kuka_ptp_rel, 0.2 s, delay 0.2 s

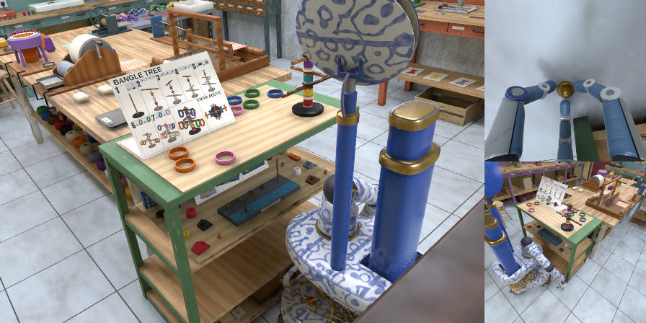R joints 88 118 32 47 -70 29 -81, 208 -407 23, 1 0 -100, 72 70 1, 33, tips 0 -25 146, 21 12 146, -21 12 146. Torso joints 178. Base. Camera -629 960 1560, 67 -53 -51, -65 -76 -7

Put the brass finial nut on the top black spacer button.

GRIP(21.3)
SET_thumb({thumb_x 0.0, thumb_y 3.2, thumb_z 0.5})
SET_index({index_x -3.0, index_y -0.8, index_z 0.5})
SET_middle({middle_x 2.1, middle_y -0.8, middle_z 0.5})
